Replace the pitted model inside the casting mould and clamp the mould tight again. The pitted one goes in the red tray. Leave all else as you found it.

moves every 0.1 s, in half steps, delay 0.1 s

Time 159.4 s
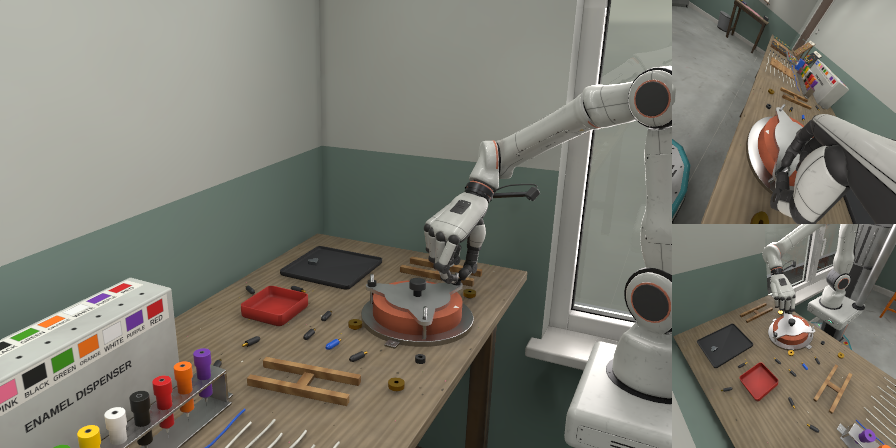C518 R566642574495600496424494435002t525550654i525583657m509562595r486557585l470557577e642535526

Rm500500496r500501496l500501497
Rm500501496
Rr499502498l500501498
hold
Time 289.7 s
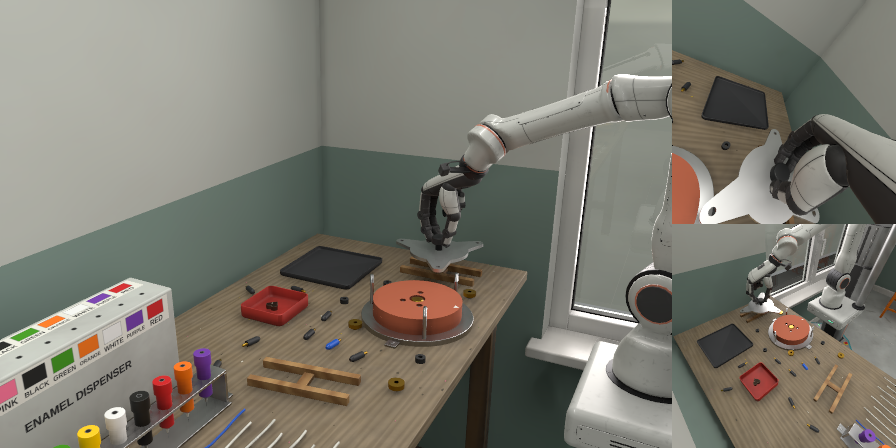C518 R560626606500600501450499587024t522544676i534590678m507588677r486561579l469560572e655534511

R467474413498490501500
R466478411497490499500
R466482411497490499500
R467484413498490501500
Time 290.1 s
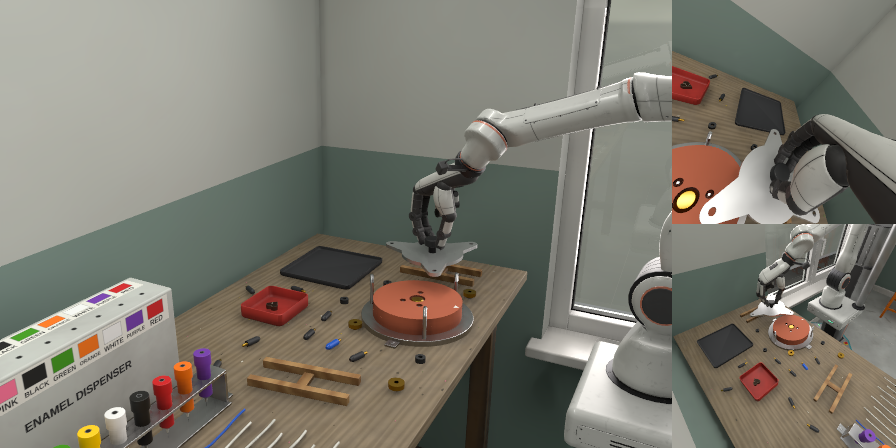C518 R553622587500600501445499583024t522544676i534590678m507588677r486561579l469560572e661535508

R467488413498490501500
R468490414497490499500
R473496426497490499500
R476498440498492501500
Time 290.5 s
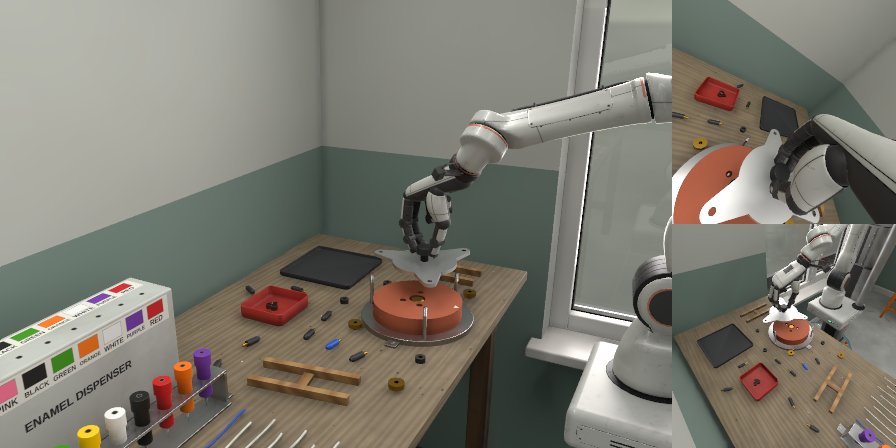C518 R547620571500600501440499580024t522544676i534590678m507588677r486561579l469560572e664535509

R484500456497494502500
R491500473
R496500486
Rt504544481i496475490
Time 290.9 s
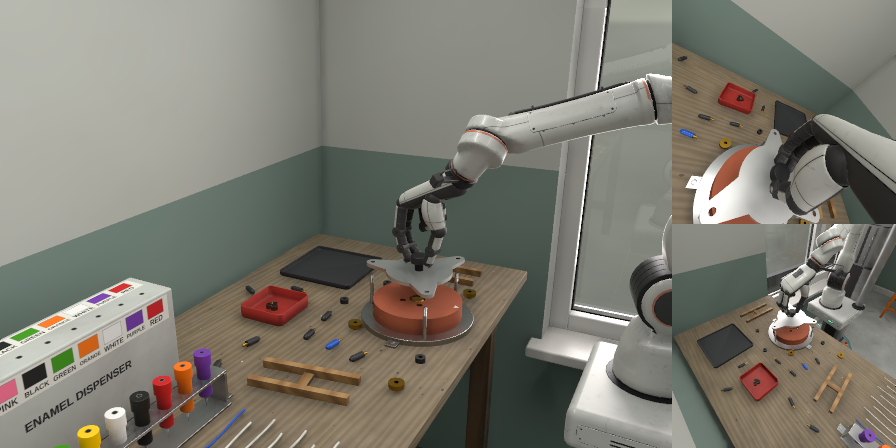C518 R543621560500600500436500577024t522544676i534590678m507588677r486561579l469560572e665535510

hold
hold
hold
hold
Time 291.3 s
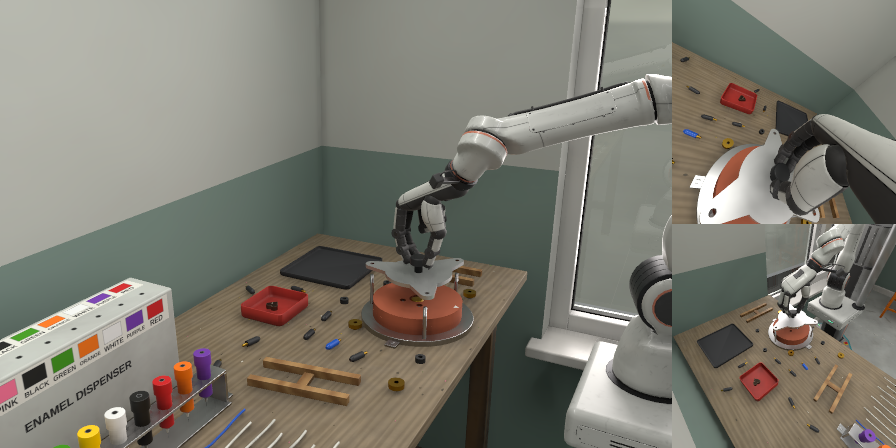C518 R542621560500600500436500577024t521544676i534590678m507588677r486561579l469560572e665535510

hold
R501504502
R501514502500502500500
R500518500
R500514500503502501500
